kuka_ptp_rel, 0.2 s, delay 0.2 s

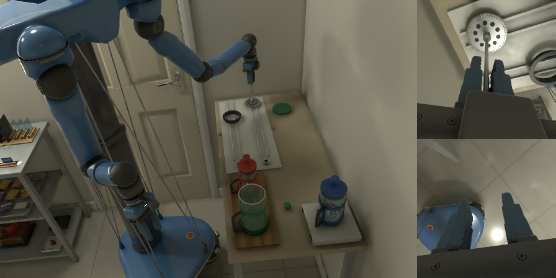R joints 15 -9 132 0 -106 160, 401 -300 217, 28 -8 -96, 7 -99 10, 39. L joints 75 29 71 0 -100 -69, 214 727 152, 0 0 -100, 11 -99 0, 15. Torso joints 845. Base. Camera 1020 -719 1136, -48 61 -63, 83 54 -12

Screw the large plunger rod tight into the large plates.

L: PTP_REL {A1 -0.05, A2 -0.08, A3 0.13, A4 -0.10, A5 0.05, A6 24.09}
L: GRIP(13.5)
